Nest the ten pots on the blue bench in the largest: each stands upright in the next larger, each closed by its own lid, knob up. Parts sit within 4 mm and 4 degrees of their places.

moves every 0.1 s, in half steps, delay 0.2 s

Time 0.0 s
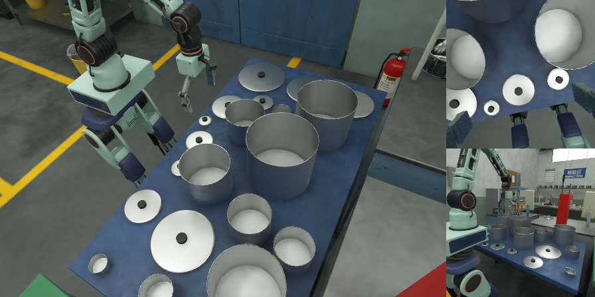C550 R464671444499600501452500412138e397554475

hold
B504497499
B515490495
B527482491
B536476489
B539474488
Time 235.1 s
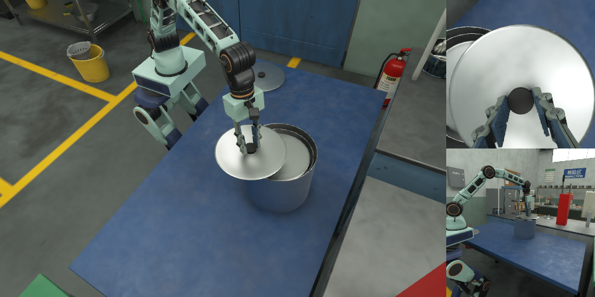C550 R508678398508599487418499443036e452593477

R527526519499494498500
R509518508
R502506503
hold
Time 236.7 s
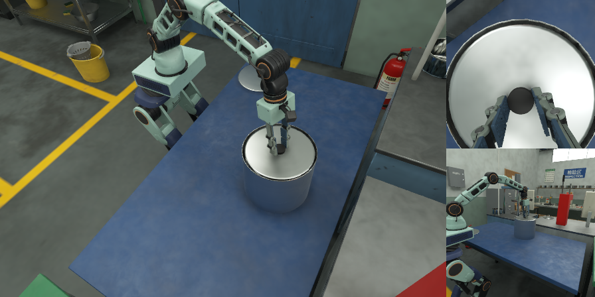C550 R526689401509599487421500439037e463601474

hold
hold
R500504500
R500510500
R500512500
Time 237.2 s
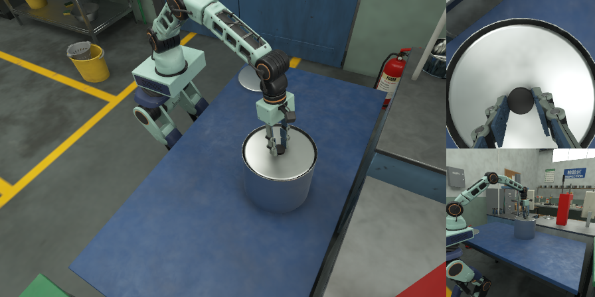C550 R526689401510599487421500439037e463601474

R500510500
hold
hold
R500500500500498500515
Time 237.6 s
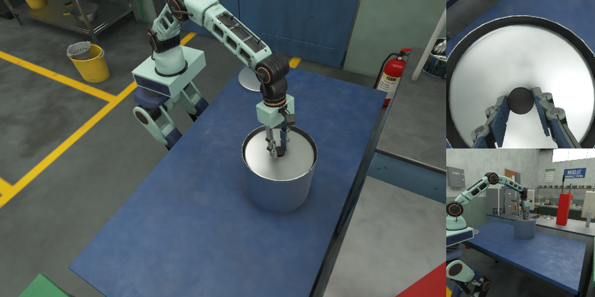C550 R526691401509599487421500439037e463602473

hold
hold
hold
hold
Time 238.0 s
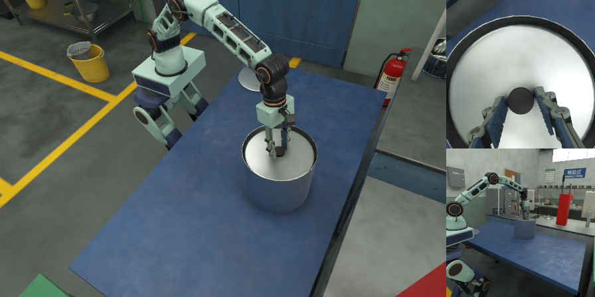C550 R526691401510599487422500438052e463602473

hold
R499474503
R500450512500498500506
R500446541502492499500
R501462571503486501500
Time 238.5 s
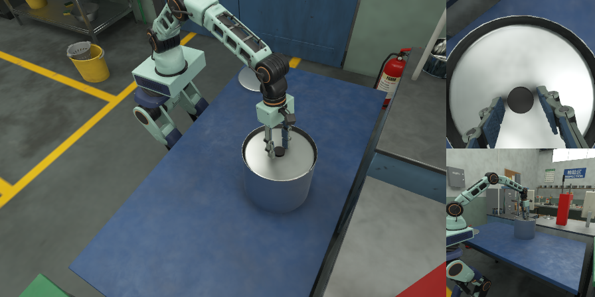C550 R526689401510599487422500438052e463601474

R499482595502480503500
R501498607501476502500
R502506612501476502500
R499508611504476502500
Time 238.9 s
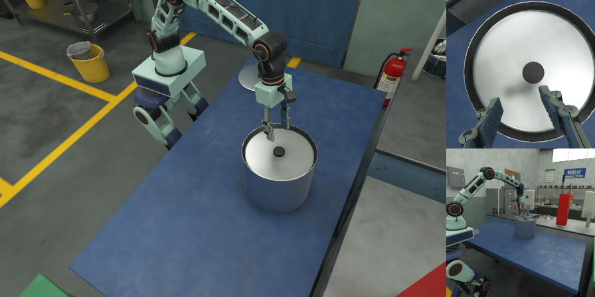C550 R526681418510599489430500429058e457589486

R501514610504476502500e477470541
R502518609504476502500e480474537
R501526607502476503500
R500534606502478503500
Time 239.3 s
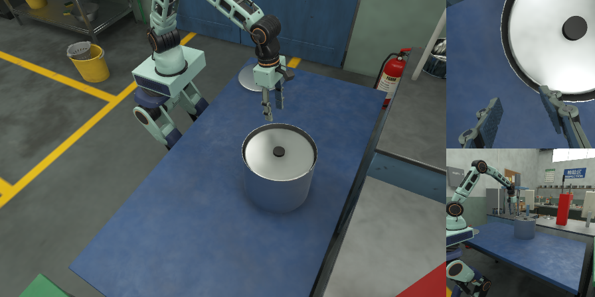C550 R526684442511599492444500417058e452581496

R499538604504478502500
R502536605503478501500
R500538606501478502500
R501538603502478503500
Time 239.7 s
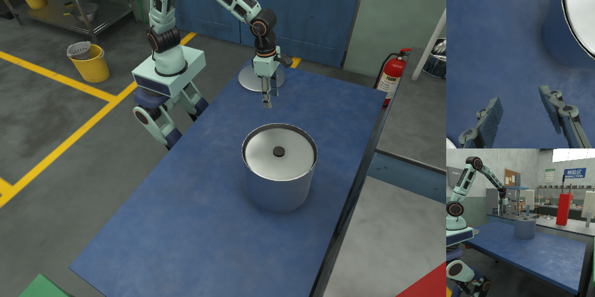C550 R526691465511599495459500409058e451578504

R500538606504478502500
R502538605503478501500
R499538604501476502500
R499538604501476502500
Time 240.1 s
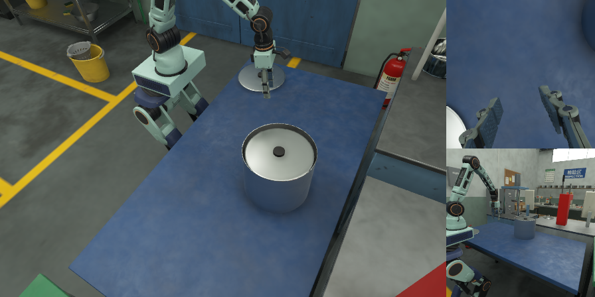C550 R526699488510599497475500403058e452577509

R500538606501478502500
R500538606501478502500
R501538603502478503500
R499538604502478503500
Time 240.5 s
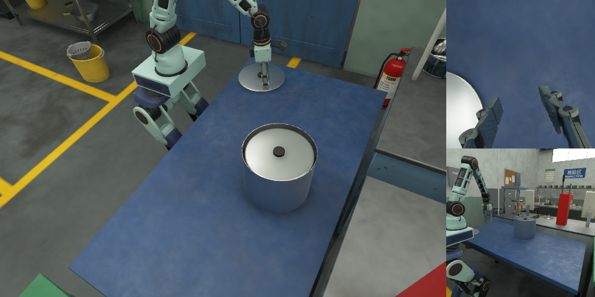C550 R526707508509600498490499400058e456577512

R500538606501478502500
R500538606501478502500
R500538606503478501500
R499538604503478501500e546526529
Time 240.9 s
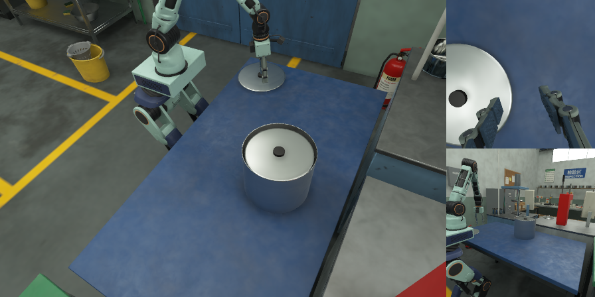C550 R526715531507600500507499400058e465580517

R499536599501478502500e547528533
R500534592501480502500e544526537
R499526572500484500500e532520532
R500518548500488500500
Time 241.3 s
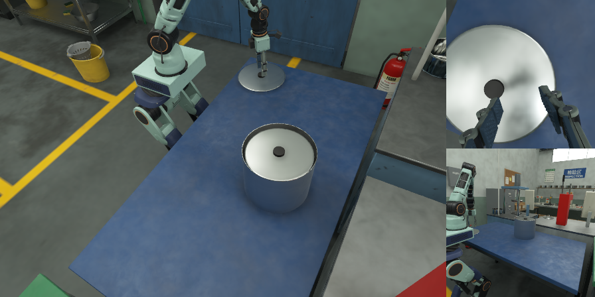C550 R526725556505600501526500403058e477587527

R500508525
hold
hold
hold
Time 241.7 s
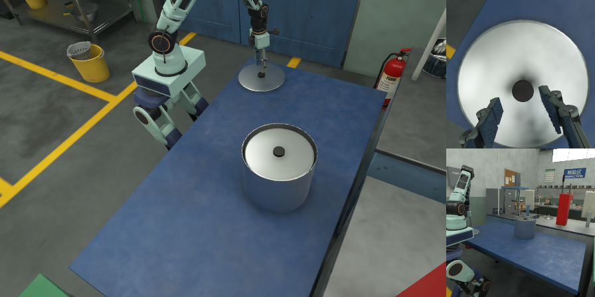C550 R526728565504600501532499405058e481589531

R502516496500502504500
R505534493499502510500
R507542492
R502536496
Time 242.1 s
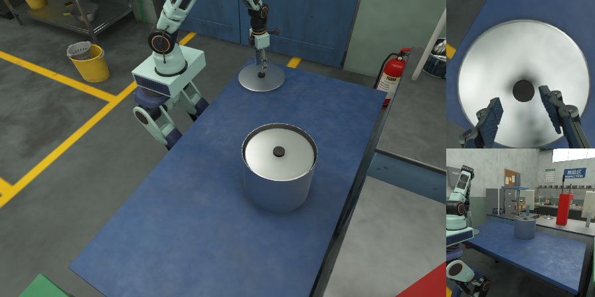C550 R526730565502600501531500405058e484592530

R500526500
R500520500
hold
R500504500
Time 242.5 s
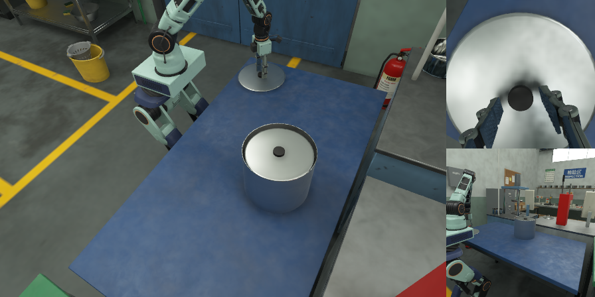C550 R527737564500600501531501405058e488596531

hold
R500500500500500500470
hold
hold
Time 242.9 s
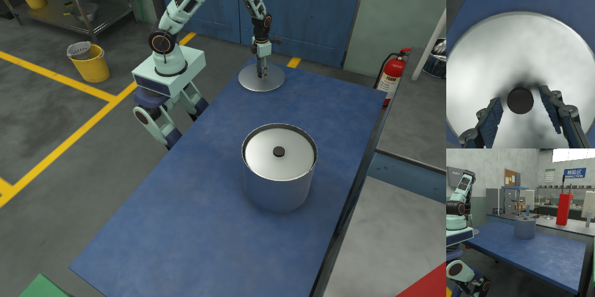C550 R527738564500600501531501405058e488596531

hold
hold
hold
hold
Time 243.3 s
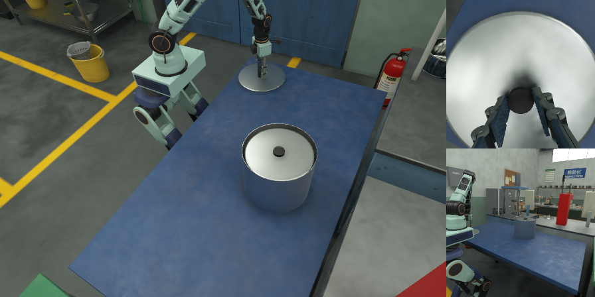C550 R527738564500600501531501405037e488596531

hold
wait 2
R500486500
R500472500
R500466500
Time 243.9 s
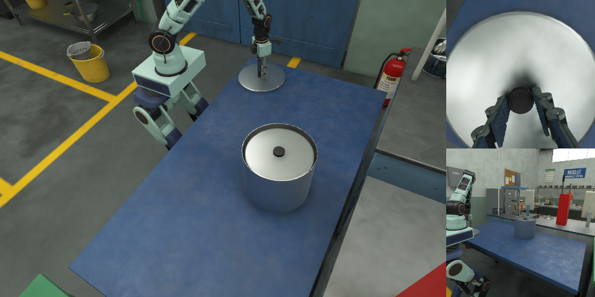C550 R527737564500600501531501405037e488596531

R500472500
R500484500
hold
R500498500
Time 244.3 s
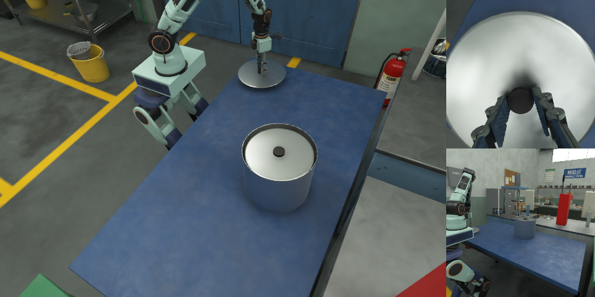C550 R527732564500600501531501405037e485593530

hold
R501496497500502500500
R501486478500506500500
R503474452500510500500
R502462427500516500500
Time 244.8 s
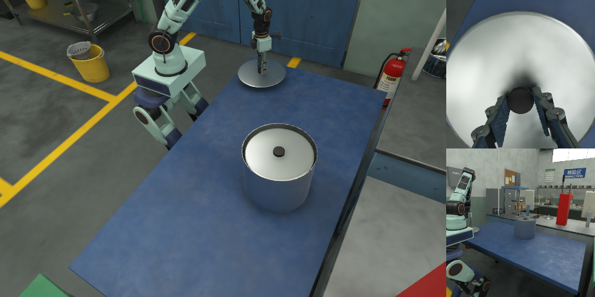C550 R527731562500600501530500404037e484592529

R503452413500520500500
R504448406500522500500
R504448403498524501500
R503450404498524501500
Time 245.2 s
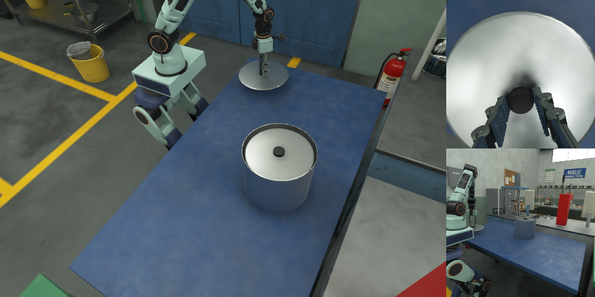C550 R528721544501600501516501401037e474586520

R504450406498522501500
R503450404500522500500
R504448403500522500500
R503450404498522501500
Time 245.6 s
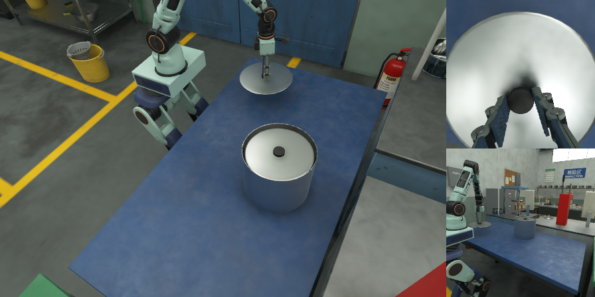C550 R529710524501600501498501400037e464581513

R503450404498522501500
R504450406498522501500
R505448403498524501500
R503448404500524500500
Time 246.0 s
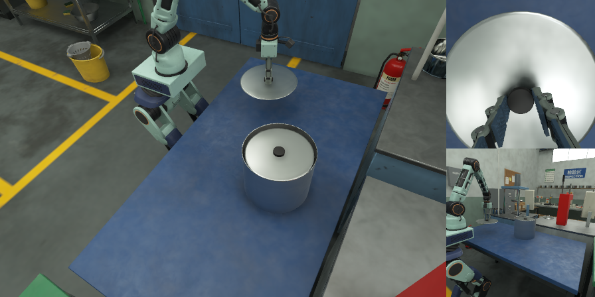C550 R529699503500600501482501402037e458579510

R503450404499522498500
R503450404497522499500
R503452404498522501500
R503456404500522500500e502512467
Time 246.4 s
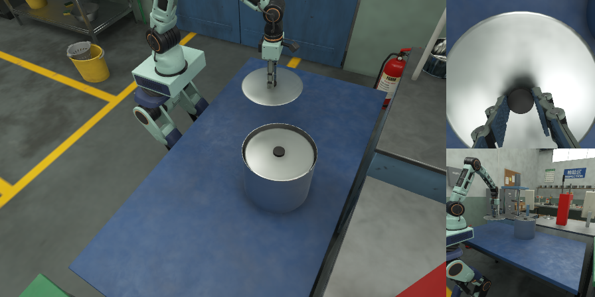C550 R530690484501600501467501406037e456579507

R503460400500524500500e504516463
R503472400497524499500e512520461
R505482396497524499500e517526458
R504488394500526500500
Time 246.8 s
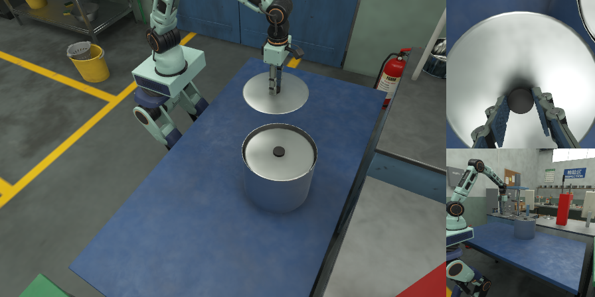C550 R531680460500600501449501414037e457582498

R505492391500526500500
R503494392497524499500
R502494395497524499500
R503500400497524499500
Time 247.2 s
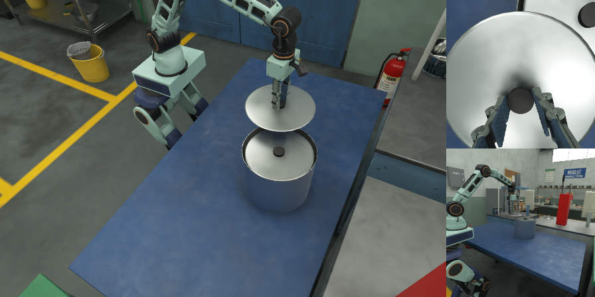C550 R532678436500600501433501426037e463591487

R504510410497522499500
R503520436497516499500
R502524467499508498500
R500516488
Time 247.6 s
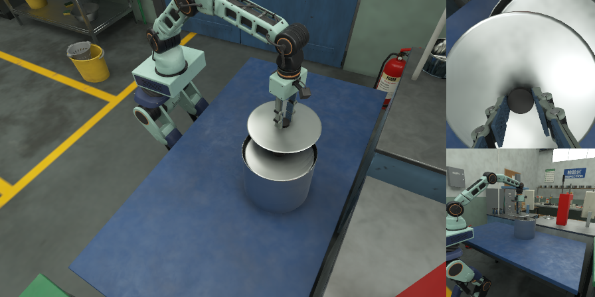C550 R533680419500600501423500437037e468601478

R501504497
hold
hold
hold
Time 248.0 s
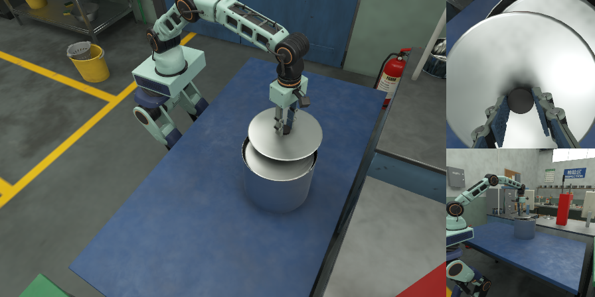C550 R533683416500600500421500438037e469604476

R491502480500500500508
R482506460
R476508447500500500500
R476508447
R480510454
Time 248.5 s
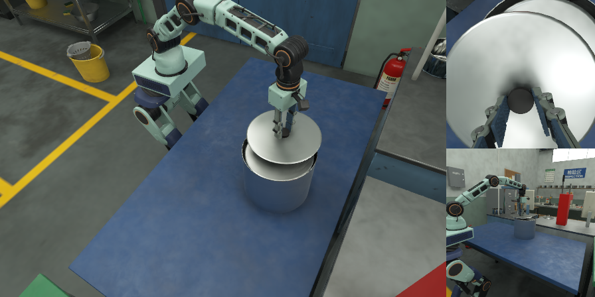C550 R530684410500600501421500438037e469608472

R486512464497500499500
R492512482
R497510495
R500508500
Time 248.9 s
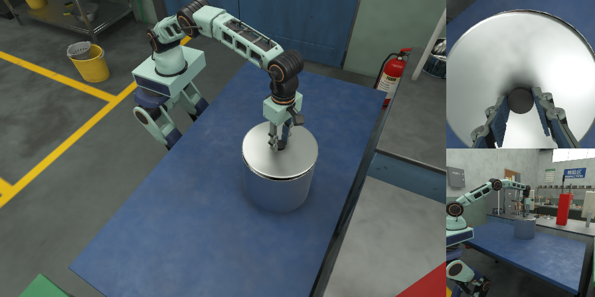C550 R527686401501600500421500438037e469613468

hold
hold
R498502501501500502515
hold
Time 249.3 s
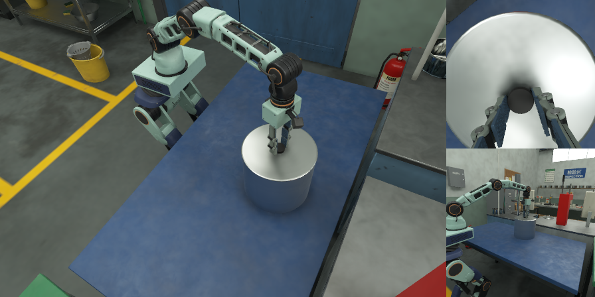C550 R527687401501600499421500438037e469613468

hold
hold
hold
hold
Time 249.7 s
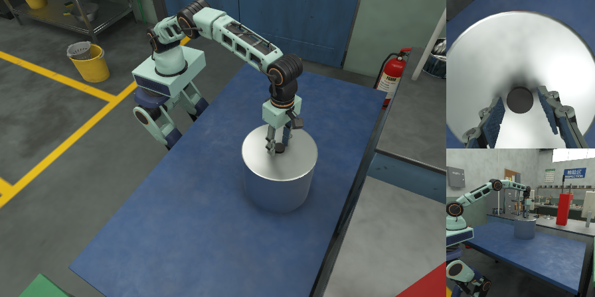C550 R526688401500600499421500438052e469613468

R500478500500500500528
R499452503
R488432519
R473430534
R462436547
